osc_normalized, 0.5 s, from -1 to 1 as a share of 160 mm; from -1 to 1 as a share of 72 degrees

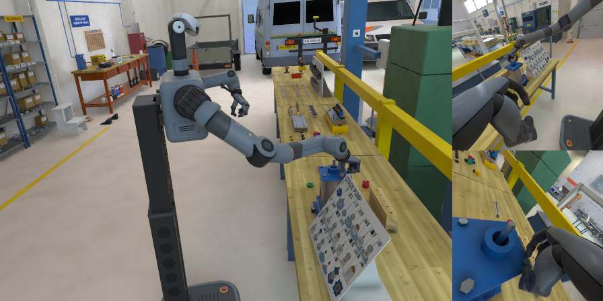R 729 -134 220, 6 2 -100, 89 44 7, 7, tips 18 29 108, 25 62 109, 6 44 75, -13 40 66. L 331 380 393, -33 -28 -90, -64 77 0, 10, tips 18 -28 108, 26 -65 109, 6 -44 74, -13 -40 67. Base. Camera 45 -1383 933, 11 92 -38, 99 -15 -7

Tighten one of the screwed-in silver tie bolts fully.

[0.006, 0.000, -0.012, 0.000, -0.001, -0.035, 0.92, 0.000, -0.007, -0.006, -0.004, -0.016, -0.005, 0.000, 0.000, 0.000, 0.000, 0.000, 0.000, 0.000, 0.000, 0.000, 0.000, 0.000, 0.000, 0.79, 0.000, 0.000, 0.000, 0.000, 0.000, 0.000, 0.000, 0.000, 0.000, 0.000, 0.000, 0.000, 0.000, 0.000, 0.000]
